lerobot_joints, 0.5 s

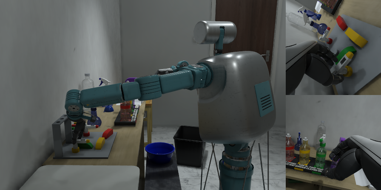R joints 68 32 -40 105 73 -55 27, 578 -28 951, -4 64 -77, 81 47 35, 32, tips 15 24 124, 21 70 125, 4 71 125. L joints 116 94 -112 52 136 -69 -105, 404 700 818, 19 19 -96, -69 73 0, 36, tips 15 -21 124, 23 -72 126, 6 -72 125. Torso joints 168. Base. Camera -521 1212 1225, 69 -69 -21, -71 -71 -2
{"right_j1.pos": 68.2, "right_j2.pos": 32.4, "right_j3.pos": -40.5, "right_j4.pos": 105.4, "right_j5.pos": 72.8, "right_j6.pos": -55.5, "right_j7.pos": 27.1, "right_grip.pos": 33, "right_thumb_x.pos": 15.1, "right_thumb_y.pos": 23.5, "right_thumb_z.pos": 124.2, "right_index_x.pos": 21.4, "right_index_y.pos": 69.8, "right_index_z.pos": 125.4, "right_middle_x.pos": 4.0, "right_middle_y.pos": 70.7, "right_middle_z.pos": 125.5, "left_j1.pos": 115.8, "left_j2.pos": 94.0, "left_j3.pos": -112.4, "left_j4.pos": 52.1, "left_j5.pos": 136.2, "left_j6.pos": -69.4, "left_j7.pos": -104.9, "left_grip.pos": 38, "left_thumb_x.pos": 15.2, "left_thumb_y.pos": -21.2, "left_thumb_z.pos": 124.2, "left_index_x.pos": 23.4, "left_index_y.pos": -72.3, "left_index_z.pos": 125.8, "left_middle_x.pos": 6.2, "left_middle_y.pos": -72.2, "left_middle_z.pos": 125.3, "t1.pos": 168.0, "forward.pos": 0.0, "left.pos": 0.0, "turn_left.pos": 0.0}

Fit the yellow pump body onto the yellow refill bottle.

{"right_j1.pos": 68.2, "right_j2.pos": 32.4, "right_j3.pos": -40.5, "right_j4.pos": 105.4, "right_j5.pos": 72.8, "right_j6.pos": -55.5, "right_j7.pos": 27.1, "right_grip.pos": 33, "right_thumb_x.pos": 15.0, "right_thumb_y.pos": 23.4, "right_thumb_z.pos": 124.2, "right_index_x.pos": 21.4, "right_index_y.pos": 70.0, "right_index_z.pos": 125.4, "right_middle_x.pos": 4.0, "right_middle_y.pos": 70.7, "right_middle_z.pos": 125.4, "left_j1.pos": 115.1, "left_j2.pos": 93.2, "left_j3.pos": -113.4, "left_j4.pos": 50.9, "left_j5.pos": 138.0, "left_j6.pos": -69.0, "left_j7.pos": -106.2, "left_grip.pos": 31, "left_thumb_x.pos": 15.2, "left_thumb_y.pos": -26.2, "left_thumb_z.pos": 124.2, "left_index_x.pos": 23.4, "left_index_y.pos": -66.3, "left_index_z.pos": 125.8, "left_middle_x.pos": 6.2, "left_middle_y.pos": -67.2, "left_middle_z.pos": 125.3, "t1.pos": 168.0, "forward.pos": 0.0, "left.pos": 0.0, "turn_left.pos": 0.0}
